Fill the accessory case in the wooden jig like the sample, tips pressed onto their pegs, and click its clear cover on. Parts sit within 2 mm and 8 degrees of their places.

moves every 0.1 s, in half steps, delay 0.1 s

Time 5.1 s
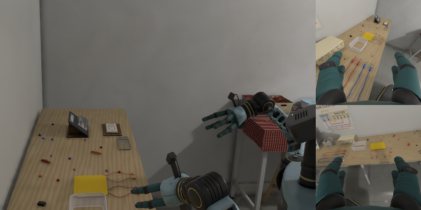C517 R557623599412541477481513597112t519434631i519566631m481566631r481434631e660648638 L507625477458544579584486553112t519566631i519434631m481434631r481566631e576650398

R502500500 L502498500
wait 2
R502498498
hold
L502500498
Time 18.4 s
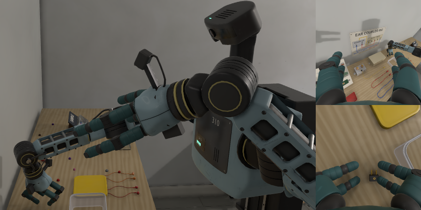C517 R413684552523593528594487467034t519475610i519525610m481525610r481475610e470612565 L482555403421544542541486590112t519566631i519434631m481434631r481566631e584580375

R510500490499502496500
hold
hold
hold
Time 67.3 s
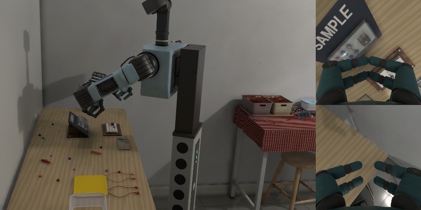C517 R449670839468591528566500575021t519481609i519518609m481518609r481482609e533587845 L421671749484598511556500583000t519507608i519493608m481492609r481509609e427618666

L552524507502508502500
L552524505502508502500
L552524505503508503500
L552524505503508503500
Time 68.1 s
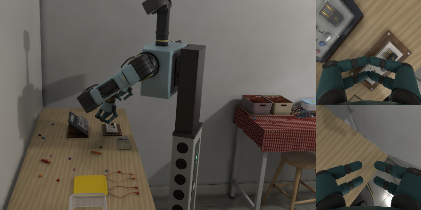C517 R449670839468591528566500575021t519481609i519518609m481518609r481482609e533587845 L438679752481597515563500578000t519507608i519493608m481492609r481509609e430624669

L540516505504506501500
L534514503504506501500
L524510501
L518508500
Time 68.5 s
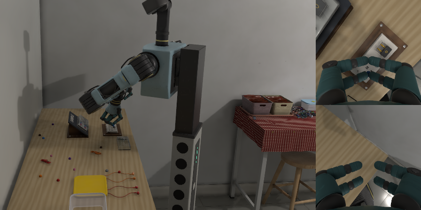C517 R449670839468591528566500575021t519481609i519518609m481518609r481482609e532587845 L444682754481597517566500576000t519507608i519493608m481492609r481509609e432626671

L510506500
L506504499
hold
hold
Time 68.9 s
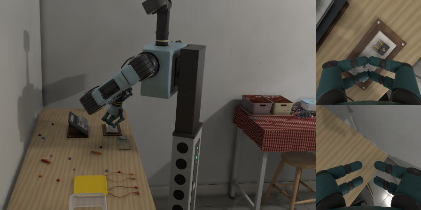C517 R449670839468591528566500575021t519481609i519518609m481518609r481482609e532587845 L446683754481597517566500575000t519507608i519493608m481492609r481509609e433627672

hold
L500504498
L500510500
L500512500500502502500
L502512500
L500512500
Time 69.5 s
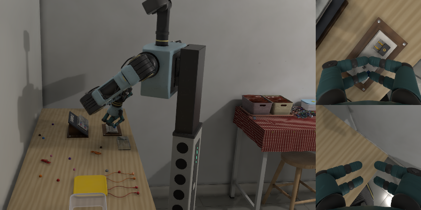C517 R449670839468591528566500575021t519481609i519518609m481518609r481482609e532587845 L446684754481597517566500575000t519507608i519493608m481491609r481509609e433627672

L500516500500500500500
L500518498
L500520498
hold
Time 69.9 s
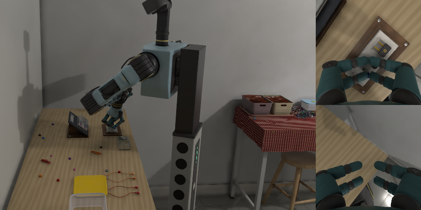C517 R449670839468591528566500575021t519481609i519518609m481518609r481482609e532587845 L446686754481597517566500575000t519507608i519493608m481491608r481509608e433627672

L500514498m500503500r500498500
hold
L501510496
hold
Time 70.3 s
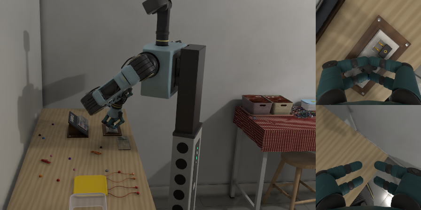C517 R449670839468591528566500575021t519481609i519518609m481518609r481482609e532587845 L446687755481597517566500575000t519507608i519493608m481491607r481509607e434628672

hold
L501506496t500501500i500499500m500501501r500499501
L501502496t500505501i500496501m500497502r500502502
L501500496t500509501i500491501m500493502r500507502
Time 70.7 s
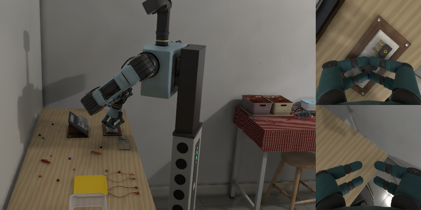C517 R449670839468591528566500575021t519481609i519518609m481518609r481482609e532588845 L446687755481597517566500575000t519507608i519493608m481491607r481509607e434628672

L501498496t500509501i500491501m500492502r500508502
L501496496m500492501r500508501
L503490495t500503500i500496500m500496501r500504501
L503488495e503504497
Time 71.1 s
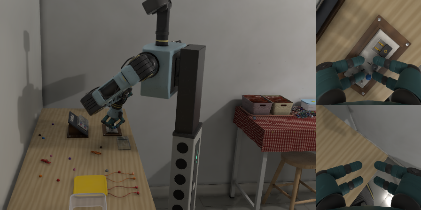C517 R449670839468591528566500575021t519481609i519518609m481518609r481482609e533588845 L446687754481597517566500575016t519516609i519484609m481484609r481516609e434628672

L505488495
hold
L503494497r500499500
hold
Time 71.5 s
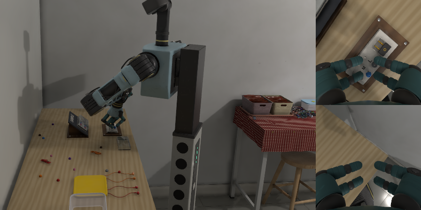C517 R449670839468591528566500575021t519481609i519518609m481518609r481482609e533587845 L446685754481597517566500575019t519517609i519482609m481482609r481518609e434628672

hold
hold
L505498495500490500500
L508498491500480500500
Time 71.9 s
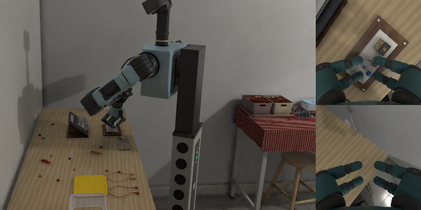C517 R449670839468591528566500575021t519481609i519518609m481518609r481482609e533587845 L446685754481597517566500575019t519517609i519482609m481482609r481517609e434628671

L513496486500466500500
L514498485502460500500
L513498486500462500500
L511498488500472500500e505504507
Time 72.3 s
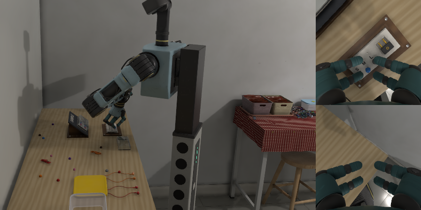C517 R449670839468591528566500575021t519481609i519518609m481518609r481482609e533587845 L448684752478597513551500586019t519517609i519482609m481482609r481517609e435630672

L508498491500482500500e500498508
L503498495500492502500
hold
L500500498
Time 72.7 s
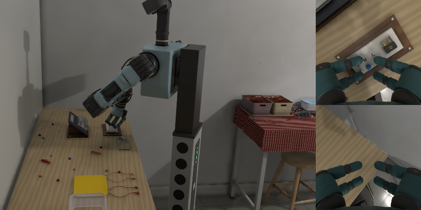C517 R449670839468591528566500575021t519481609i519518609m481518609r481482609e532587845 L449684751476597511542500591019t519517609i519482609m481482609r481517609e436630673

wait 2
Lt500495500i500505500m500505500r500495500
hold
Lt500495500i500505500m500505500r500495500
Lt500495500i500505500m500505500r500495500
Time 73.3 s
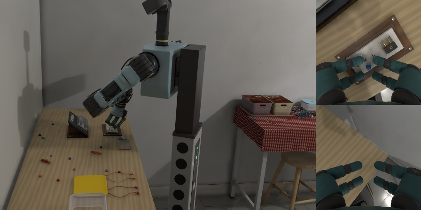C517 R449670839468591528566500575021t519481609i519518609m481518609r481482609e532587845 L449684751476597511542500591013t519514609i519485609m481485609r481514609e436630673

Lt500495500i500505500m500505500r500495500
Lt500495500i500505500m500505500r500495500
Lt500495500i500505500m500505500r500495500
Lt500496500i500505500m500505500r500495500
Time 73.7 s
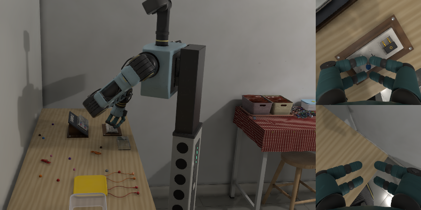C517 R449670839468591528566500575021t519481609i519518609m481518609r481482609e532587845 L449684751476597511542500591002t519508609i519491609m481490609r481509609e436630673

Lt500499499i500502499m500502499r500498499
Lt500498499i500503498m500503498r500497498
Lt500498498
Li500503498m500503498r500497498
hold
Lt500498499
hold
L500498500
L498498502
L496498501t500499499i500502498r500498498
